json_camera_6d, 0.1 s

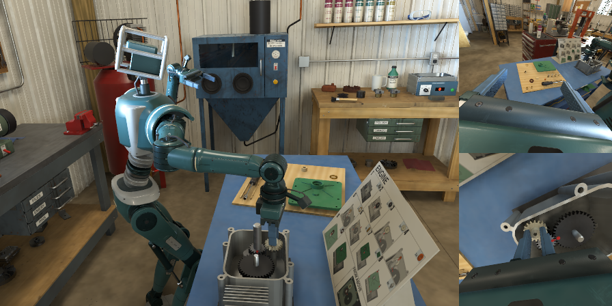R 121 232 932, 5 93 37, -31 36 -88, 19. L -119 -344 1667, 79 41 -45, -60 42 -68, 110. Base. Camera 682, -4 -93 -37
{"right": {"position": [0.121, 0.232, 0.932], "rotation": [0.951, 0.071, -0.302, -0.307, 0.365, -0.879], "gripper": 0.019}, "left": {"position": [-0.119, -0.344, 1.667], "rotation": [0.087, -0.811, -0.578, -0.604, 0.418, -0.678], "gripper": 0.110}, "base": [0.000, 0.000, 0.000]}

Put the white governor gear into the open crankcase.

{"right": {"position": [0.120, 0.236, 0.934], "rotation": [0.951, 0.071, -0.301, -0.306, 0.367, -0.878], "gripper": 0.000}, "left": {"position": [-0.119, -0.344, 1.668], "rotation": [0.087, -0.812, -0.578, -0.604, 0.418, -0.678], "gripper": 0.110}, "base": [0.000, 0.000, 0.000]}
